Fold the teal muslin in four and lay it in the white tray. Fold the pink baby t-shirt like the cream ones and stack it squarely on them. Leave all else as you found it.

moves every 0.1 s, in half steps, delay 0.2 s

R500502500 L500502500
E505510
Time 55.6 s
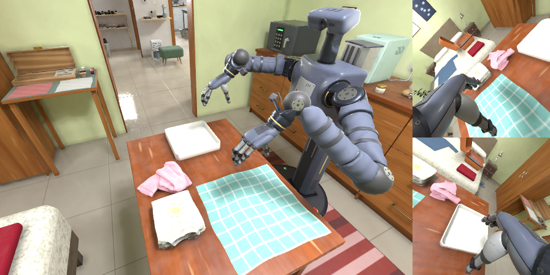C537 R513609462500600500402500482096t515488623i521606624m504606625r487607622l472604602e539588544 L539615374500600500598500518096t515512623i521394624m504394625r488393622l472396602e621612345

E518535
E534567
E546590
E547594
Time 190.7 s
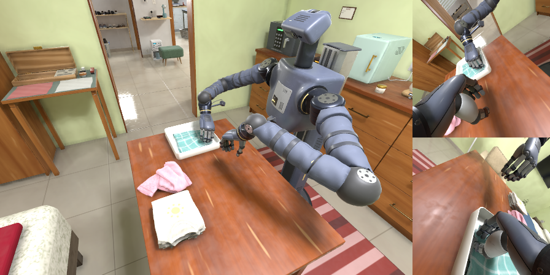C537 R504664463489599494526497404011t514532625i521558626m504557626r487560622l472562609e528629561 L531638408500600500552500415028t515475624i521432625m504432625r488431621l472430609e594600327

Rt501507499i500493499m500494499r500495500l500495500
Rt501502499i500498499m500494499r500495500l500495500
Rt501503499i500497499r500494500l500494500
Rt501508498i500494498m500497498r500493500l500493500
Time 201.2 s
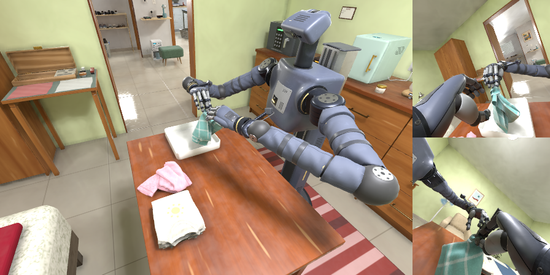C537 R503609446530562428524422443000t515540624i522551626m506549626r487547622l472548609e524636547 L514608421469571563569563463040t515481624i521426625m504426625r488425621l472423609e601595326

L495500505498480479500
L494500507498480479500
L496500507496482479500
L496500507496482479500
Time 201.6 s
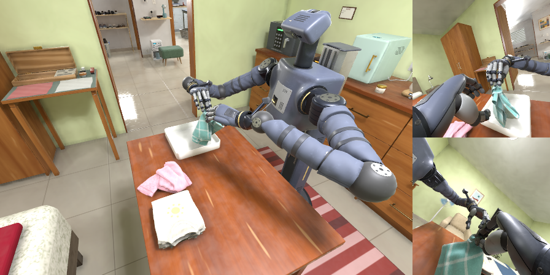C537 R503609446530562428524422443000t515540624i522551626m506549626r487547622l472548609e524636547 L513608422472577558582551473040t515481624i521426625m504426625r488425621l472423609e598594326

L496500507498480479500
L496502507498480479500
L496502507498482479500
L496502507500482482500
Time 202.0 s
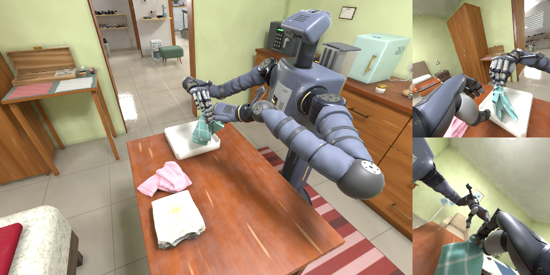C537 R503609446530562428524422443000t515540624i522551626m506549626r487547622l472548609e524636547 L512607423476582553592537485040t515481624i521426625m504426625r488425621l472423609e591593328

L498502508503480484500
L498504508505478485500
L498504508505476487500
L496506509505476487500e467482512
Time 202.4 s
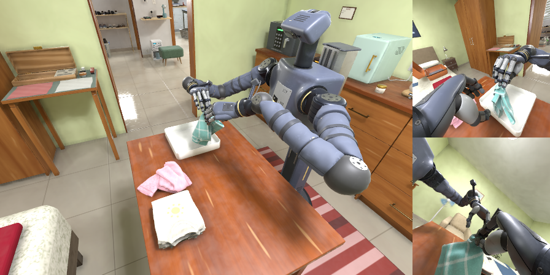C537 R503609446530562428524422443000t515540624i522551626m506549626r487547622l472548609e524636547 L512608425479583551597524499040t515481624i521426625m504426625r488425621l472423609e584592330

L496506511507478487500e467484514
L496508511507478485500
L496510511507478485500
L496510511505476487500
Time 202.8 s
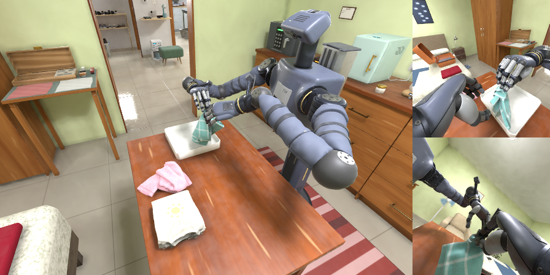C537 R503609446530562428524422443000t515540624i522551626m506549626r487547622l472548609e524636547 L511608427479583552598514517040t515481624i521426625m504426625r488425621l472423609e577590333

L495510513505476487500
L495510513507478487500
L495512513506482489500
L495518515
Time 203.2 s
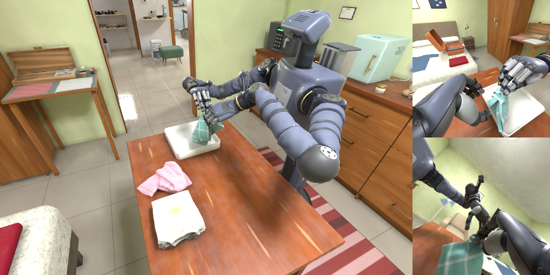C537 R503609446530562428524422443000t515540624i522551626m506549626r487547622l472548609e524636547 L510610430478582552594503534040t515481624i521426625m504426625r488425621l472423609e568589337

L494522517500496498500
L495524515
L495522513
L496516511
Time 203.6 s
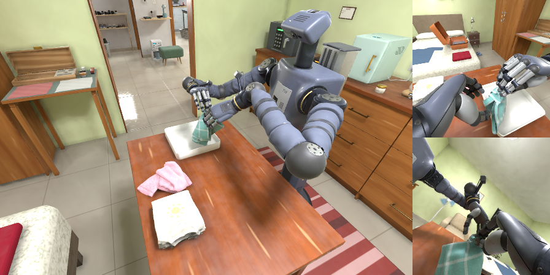C537 R503609446530562428524422443000t515540624i522551626m506549626r487547622l472548609e524636547 L509614433478582552592500539040t515481624i521426625m504426625r488425621l472423609e563590340

L496512507
hold
hold
hold
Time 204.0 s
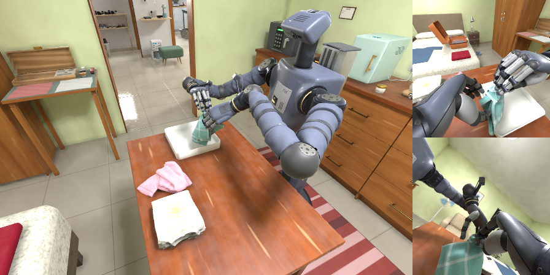C537 R503609446530562428524422443000t515540624i522551626m506549626r487547622l472548609e524636547 L508616434478582552592500539040t515481624i521426625m504426625r488425621l472423609e562592342

L500504502t500495500i500505500m500504500r500505500l500505500
L500506502500502500500
L500508502t500495500i500505500m500504500r500505500l500505500
L500508502t500496500i500505500m500504500r500505500l500505500
Lt500496500i500505500m500504500r500505500l500505500
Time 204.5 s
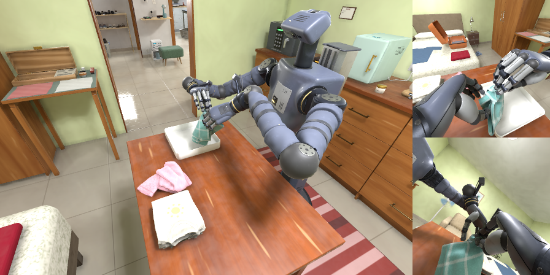C537 R503609446530562428524422443000t515540624i522551626m506549626r487547622l472548609e524636547 L508617435478582552593500538031t515476624i521430625m504430625r488430621l472428609e562592342

Lt500496500i500505500m500504500r500505500l500505500
Lt500496500i500505500m500504500r500505500l500505500
Lt500496500i500505500m500504500r500505500l500505500
Lt500496500i500505500m500504500r500505500l501506500
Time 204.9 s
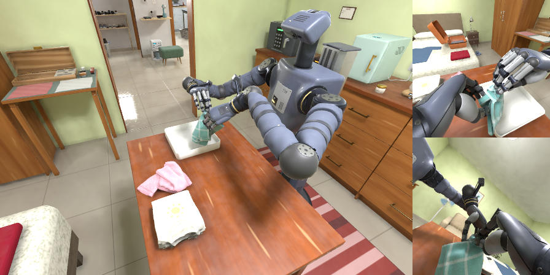C537 R503609446530562428524422443000t515540624i522551626m506549626r487547622l472548609e524636547 L508617435479582553593500538021t515471624i521437625m504434625r488436621l472434609e561592342

Lt500496500i500505500m500504500r500505500l501506500
Lt500496500i500505500m500504500r500505500l500506500
Lt500496500i500505500m500504500r500505500l500505500
Lt500496500i500506500m500505500r500505500l500505500
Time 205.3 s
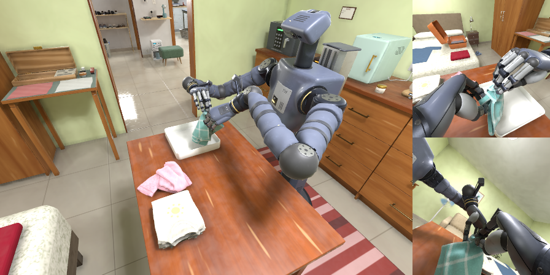C537 R503609446530562428524422443000t515540624i522551626m506549626r487547622l472548609e524636547 L508617435479582553593500538011t515467624i521443626m504439625r488442622l473441609e561592342

Lt500496500i500506500m500505500r500505500l500506500
Lt500495500i500506499m500505500r500505500l500505500
Lt500495500i500506498m500505500r500505500l500505500
Lt500494499m500505500r500504500
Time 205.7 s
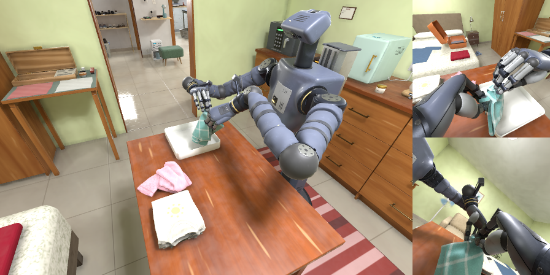C537 R503609446530562428524422443000t515540624i522551626m506549626r487547622l472548609e524636547 L508617435478582553593500538001t515463625i521448626m504445625r488449622l472448609e561592342

Lt500492499m500505500r500503500
Lt500497499i499501500m500505500
Lt501491498i499504499m500501499
Lt503477491i498512495m501505497
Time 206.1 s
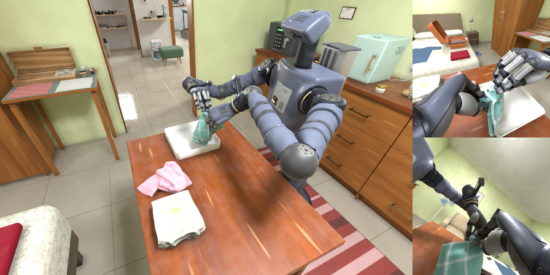C537 R503609446530562428524422443000t515540624i522551626m506549626r487547622l472548609e524636547 L508617435478582553593500538000t514462626i522448626m504450626r488453622l472451609e561592342

Lt505465483i498520491m501508495
Lt506460479i497523489m501510494
Lt506461479
hold
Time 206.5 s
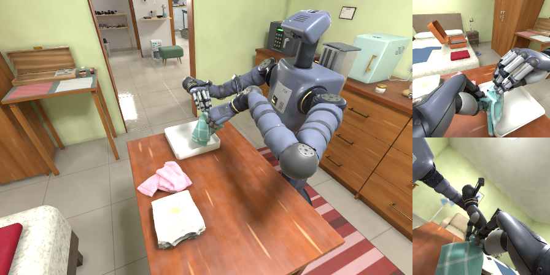C537 R503609446530562428524422443000t515540624i522551626m506549626r487547622l472548609e524636547 L508617435478582553593500538000t514460625i521448626m503451625r488453622l472451609e561592342

Lm502509495
hold
hold
hold
hold
